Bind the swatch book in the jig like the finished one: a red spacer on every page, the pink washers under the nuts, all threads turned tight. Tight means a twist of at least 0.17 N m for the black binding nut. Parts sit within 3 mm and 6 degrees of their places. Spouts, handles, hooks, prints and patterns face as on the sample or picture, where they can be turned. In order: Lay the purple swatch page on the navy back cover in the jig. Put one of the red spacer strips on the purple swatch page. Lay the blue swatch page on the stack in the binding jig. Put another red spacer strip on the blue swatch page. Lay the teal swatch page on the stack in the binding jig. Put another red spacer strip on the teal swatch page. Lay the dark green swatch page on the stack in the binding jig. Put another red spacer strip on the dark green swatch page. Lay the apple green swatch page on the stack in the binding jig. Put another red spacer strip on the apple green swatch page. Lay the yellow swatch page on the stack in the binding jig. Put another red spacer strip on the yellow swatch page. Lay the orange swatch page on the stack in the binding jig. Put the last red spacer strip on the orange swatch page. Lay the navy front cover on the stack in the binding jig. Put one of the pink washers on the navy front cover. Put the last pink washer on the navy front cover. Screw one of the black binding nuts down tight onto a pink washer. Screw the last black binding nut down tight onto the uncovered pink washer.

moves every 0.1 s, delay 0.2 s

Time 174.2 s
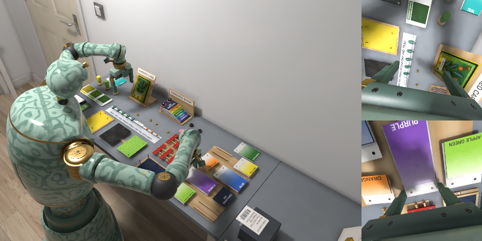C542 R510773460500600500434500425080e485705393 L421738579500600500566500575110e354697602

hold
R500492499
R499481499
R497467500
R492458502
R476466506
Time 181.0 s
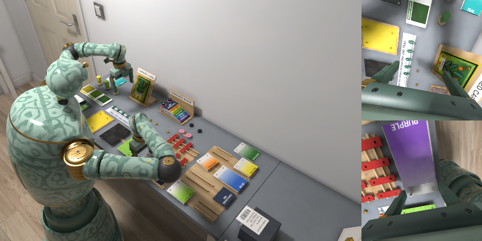C542 R457764475500600500435500424080e489705410 L421738579500600500566500575110e354697602

R498500500
hold
R500501499
hold
hold
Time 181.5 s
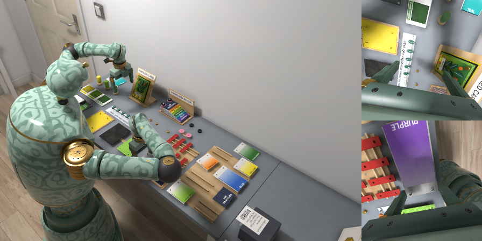C542 R457764474500600500435499424080e489705410 L421738579500600500566500575110e354697602

hold
R500504500
R500508500
R499514500501500499500
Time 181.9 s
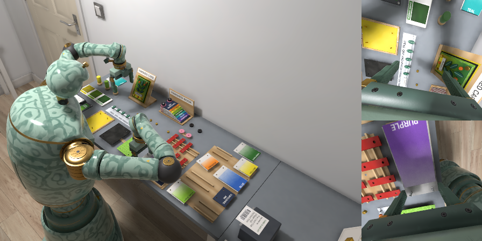C542 R457765474500600500435499424080e489705410 L421738579500600500566500575110e354697602

R499518500
R499516500
R500510500500500500510
R500505500500500500508
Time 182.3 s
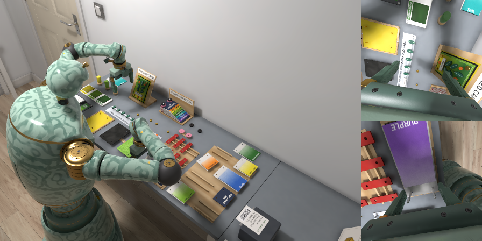C542 R457772475500600500435500424080e489709410 L421738579500600500566500575110e354697602

hold
hold
hold
hold
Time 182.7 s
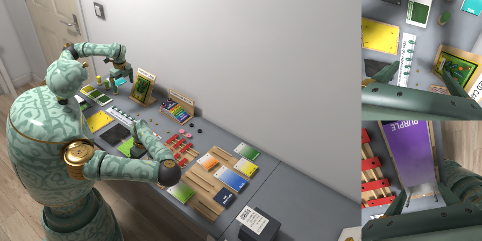C542 R457773475500600500435500424088e489710410 L421738579500600500566500575110e354697602

R499500499
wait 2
R499493500
R499484500
R500470500
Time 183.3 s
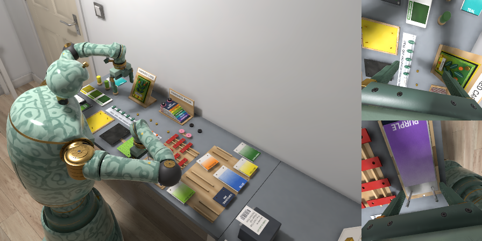C542 R457771475500600500435500424088e489709410 L421738579500600500566500575110e354697602

R501462503
R503469518
R507482534499501500500
R516495541
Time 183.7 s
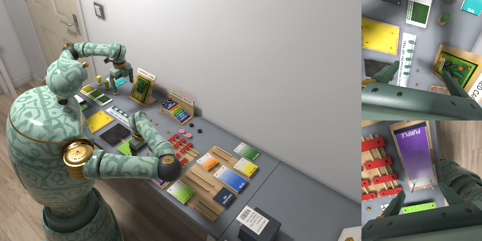C542 R458758480500600500434501424088e489702413 L421738579500600500566500575110e354697602

R526503539
R533510529
R534515519501501500500
R523517510
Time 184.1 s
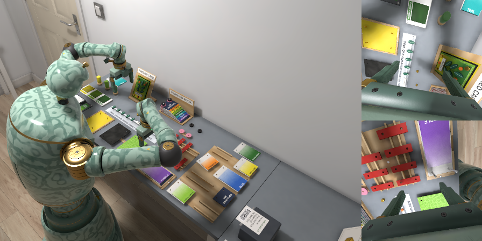C542 R468759494500600499434499425088e489701425 L421738579500600500566500575110e354697602

R509516504
R502510501
hold
hold
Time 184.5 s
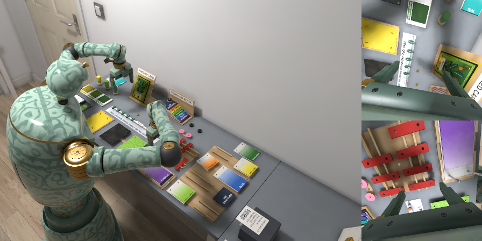C542 R474765497500600500433500426088e489704426 L421738579500600500566500575110e354697602

hold
hold
R499504500
R499509500
R499513500500499500500
